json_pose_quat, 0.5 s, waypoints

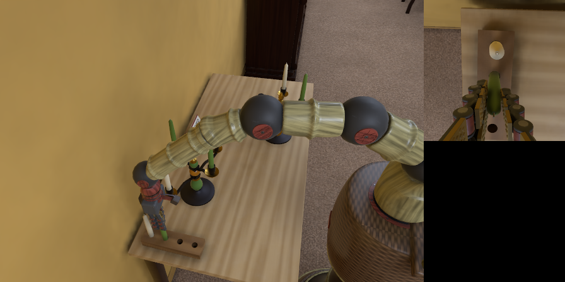R 774 192 149, 0 0 -100, 17 -99 0, 16. Base. Camera 327 700 1177, 29 -66 -70, -93 -35 -5
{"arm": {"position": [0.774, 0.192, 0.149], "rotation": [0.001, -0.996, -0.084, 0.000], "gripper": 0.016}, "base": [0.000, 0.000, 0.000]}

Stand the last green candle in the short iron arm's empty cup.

{"arm": {"position": [0.743, 0.167, 0.224], "rotation": [-0.002, -0.997, -0.073, -0.002], "gripper": 0.012}}
